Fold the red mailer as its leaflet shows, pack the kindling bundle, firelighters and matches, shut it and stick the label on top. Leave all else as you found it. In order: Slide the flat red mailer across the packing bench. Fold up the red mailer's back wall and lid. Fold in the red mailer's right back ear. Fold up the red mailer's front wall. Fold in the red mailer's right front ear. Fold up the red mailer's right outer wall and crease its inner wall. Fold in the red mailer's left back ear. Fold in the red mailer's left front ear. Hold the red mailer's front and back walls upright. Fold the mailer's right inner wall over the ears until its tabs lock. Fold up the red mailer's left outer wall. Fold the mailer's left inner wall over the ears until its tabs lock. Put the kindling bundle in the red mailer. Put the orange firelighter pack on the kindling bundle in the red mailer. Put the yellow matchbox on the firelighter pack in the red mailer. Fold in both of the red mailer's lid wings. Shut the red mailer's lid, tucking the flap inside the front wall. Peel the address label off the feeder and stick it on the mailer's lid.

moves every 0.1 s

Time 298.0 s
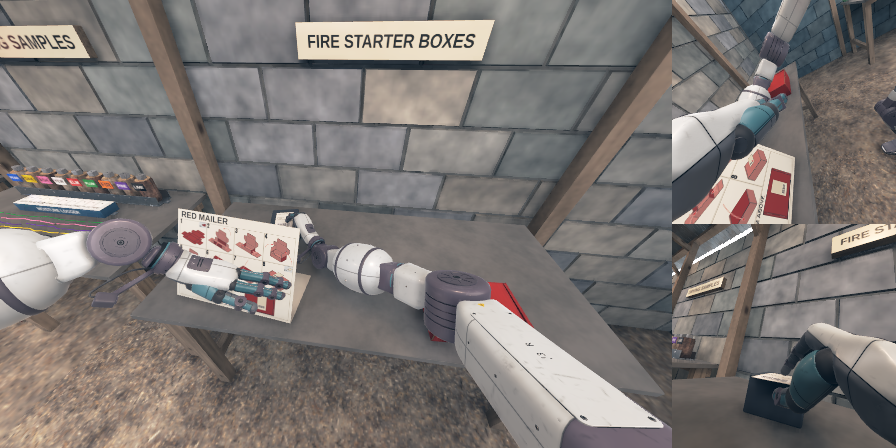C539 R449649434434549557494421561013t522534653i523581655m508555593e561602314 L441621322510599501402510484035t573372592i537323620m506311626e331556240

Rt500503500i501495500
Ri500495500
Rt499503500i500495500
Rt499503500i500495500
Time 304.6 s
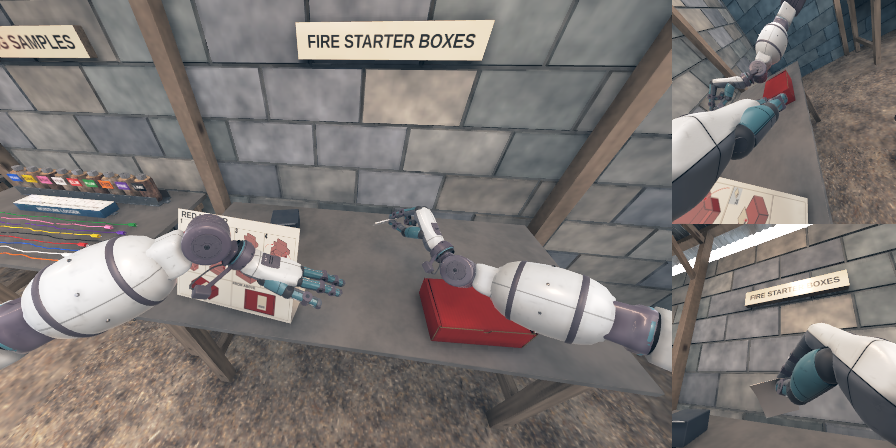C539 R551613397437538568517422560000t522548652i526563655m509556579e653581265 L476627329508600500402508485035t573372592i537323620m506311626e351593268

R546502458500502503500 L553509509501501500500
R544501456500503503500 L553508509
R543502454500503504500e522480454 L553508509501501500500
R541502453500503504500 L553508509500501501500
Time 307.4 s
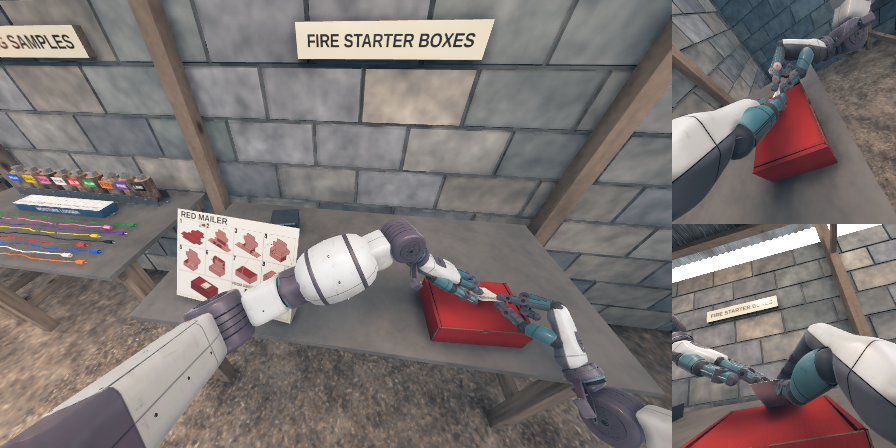C539 R612633335443530577538427556000t522547653i525563655m509556581e672560212 L573643343505600500401505489035t573372592i537323620m506311626e439619310

R498514492 L518510498
R499513494501500500500e499505507 L508519499
R499510496 L501525500
R500504499 L498524501
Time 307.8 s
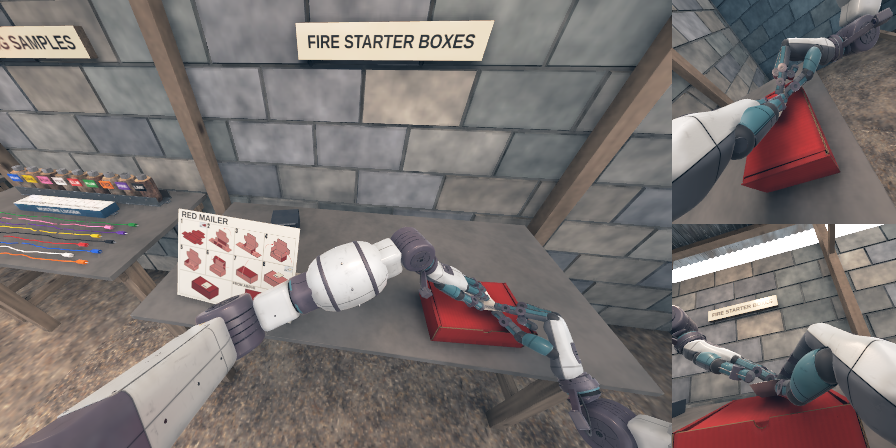C539 R612639333443529577538426556000t522546653i525563655m509556581e672562215 L578650343505600500401505489035t573372592i537323620m506311626e444621309

L497522500
L496519500
Rt502508498 L494521500t499500501i501501501
Rt503511497 L493524501
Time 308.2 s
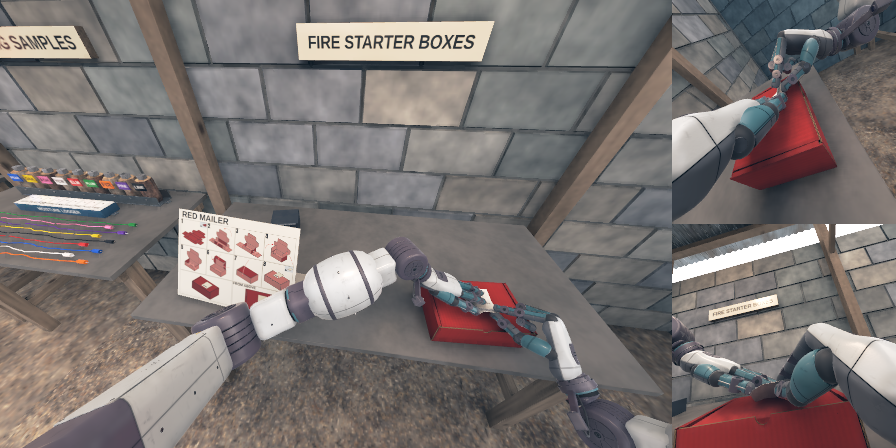C539 R612640333443529577537426556000t521543654i525561654m509556581e672563216 L578656344509600501401509489038t573371590i537319615m507306620e442625306

Rt503514496i500497499m500500499 L494523502t499501503
Rt503516495i500496499 L495519501i500505506m499506507
Rt504517495i501495498m500500498 Lt498501504i500505507
Ri501493497 L497512501t501500500i499509512m498509512
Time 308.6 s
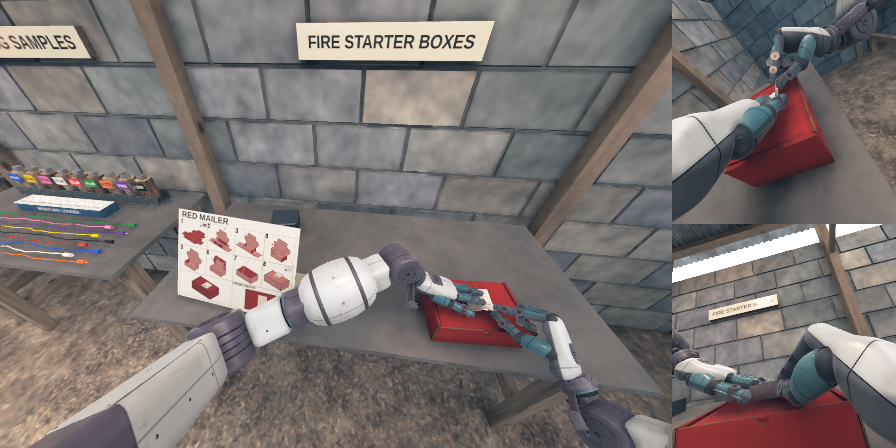C539 R612640333443529577537426556000t522545653i525562654m509556580e672563216 L577659344513599501401513490043t573373593i539315609m508302614e440627303

Lt499499499i499512515m498511514
Ri501492497 Lt497498499i499511515m498512516
Lt499499500i499513516m497513517
Rt502507498i501496499 Li499513516m497514517
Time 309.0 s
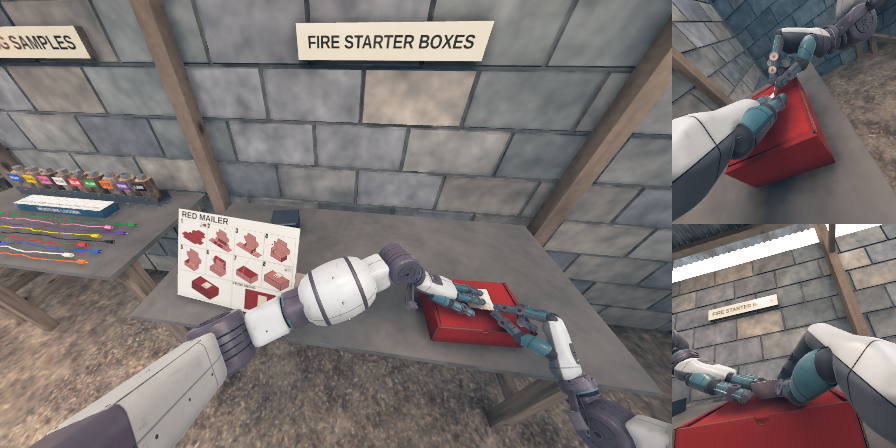C539 R612640333443529577538426556000t522546653i525563654m509556579e672563216 L577659344514599502401514490042t573372592i538316611m507303616e439627303

R501498500t500499500i500499500 Lt499500500i499513516m497514517
R501497500i500500499 Li499513515m497515518
R501496500i500501500 Lt501500500i499515516m497516519
Rt502502499 Lt501500500i499516517m498517519
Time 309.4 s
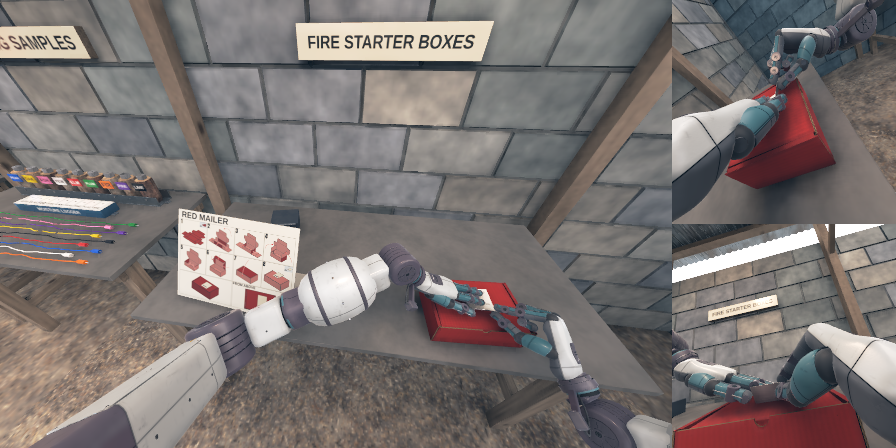C539 R612639333443529577538426556000t519541654i526561654m509556579e672562215 L577659344514599502402514490040t572372592i538319615m507305619e439627303

R500497500t503503499i499506501 Li499517517m498518520
Rt503500499i498512501m500500501 Lm497519520
R500497500t504497498i497519501m500499506 Li499517516m497520521
R501497500t505494498i498518500m500498509 Li499516516m497520521
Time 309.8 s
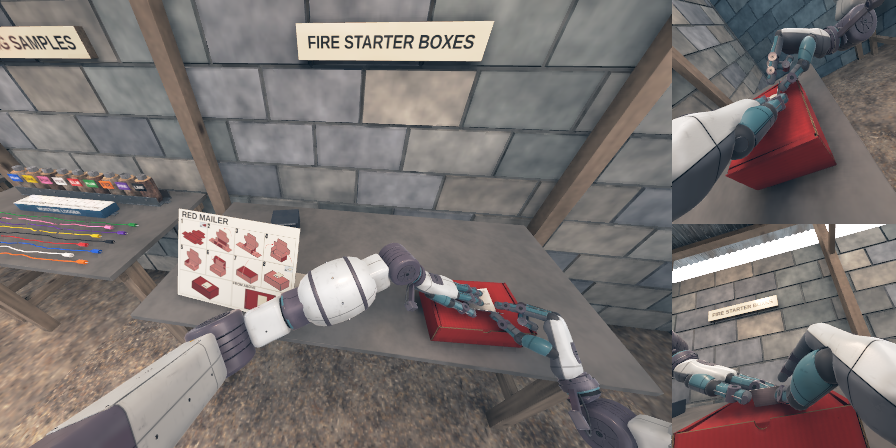C539 R612638333443529577538426556007t518534654i524569655m509555580e672562215 L577658344515599502402515490037t573372592i538322618m507306621e439627303

R501497500t506495498m500499509 Lt501500500i499517516m497521521
R500497496i499506500m500500506 Li498517516
R499498489t507501499m500500505 Li498515514m497521520
R499499484 Lt501500500m497522520
